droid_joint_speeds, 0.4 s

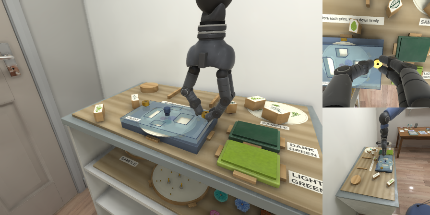R joints 99 56 -124 104 -64 -1 -137, 697 -435 77, -1 0 -100, 6 -100 0, 11, tips 0 -17 175, 15 16 177, -15 17 177. Torso joints 812. Camera 321 -587 276, 70 57 -43, 61 -79 -5

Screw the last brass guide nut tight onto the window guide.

[0.05, -0.02, -0.07, 0.01, 0.04, 0.02, -0.98, 1.00, 0.000, 0.000, 0.000, 0.000, 0.000, 0.000, 0.000, 0.000, 0.000, -0.001]
